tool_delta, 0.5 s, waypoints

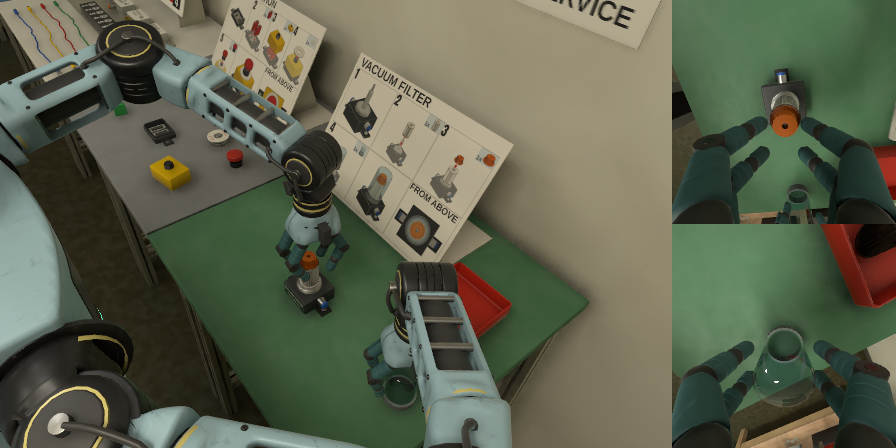R 121 701 373, 0 100 0, 100 0 9, 61, tips 18 -39 131, 19 38 131, -19 39 131, -19 -39 131. L -24 650 558, 0 100 -1, 87 1 49, 33, tips 18 25 131, 19 -25 131, -19 -24 131, -19 24 131. Base. Camera 762, 2 71 71, 100 -2 0

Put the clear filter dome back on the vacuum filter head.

R500500500500500500501t500499500i500500500m500500500r500500500 L507516499500500388485t500492498i500513497m500511497r500488497 B500500500
